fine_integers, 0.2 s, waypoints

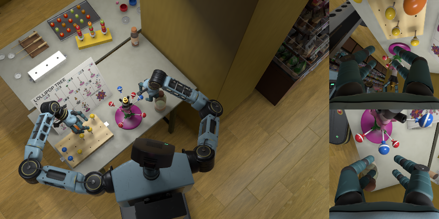R 519 -80 234, 17 22 -96, 90 36 24, 40, tips 18 -28 131, 19 28 131, -19 27 131, -19 -28 131. L 427 271 203, -21 -52 -83, 96 4 -27, 37, tips 18 27 131, 19 -27 131, -19 -27 131, -19 26 131. Base. Camera -233 55 1897, 36 -11 -93, -24 -97 3
51887,-8015,23409,17131,25716,4380,4011,1848,-2805,13128,1857,2827,13073,-1857,2717,13073,-1857,-2750,13101,42744,27144,20260,18835,21101,-8218,3720,1837,2663,13054,1857,-2677,13102,-1857,-2653,13083,-1857,2620,13108,0,0,0

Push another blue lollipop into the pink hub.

51892,-8013,23412,17133,25711,4384,4030,1812,-2885,13074,1857,2814,13067,-1857,2674,13101,-1857,-2735,13109,36457,33068,17990,22130,16607,-8092,3755,1852,2733,13064,1857,-2738,13116,-1857,-2621,13103,-1857,2565,13056,3,1,0
